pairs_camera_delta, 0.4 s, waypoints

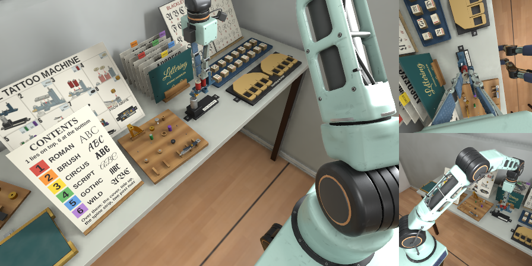R 5 -212 851, 4 65 76, 71 51 -48, 19. Base. Camera 682, -5 -65 -76

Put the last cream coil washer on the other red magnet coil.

position x=+6 y=-3 z=+9 rotation rx=+0.5 ry=+0.0 rz=-0.3 grip=-19 | base forward=+0 left=+0 turn_left=+0.0
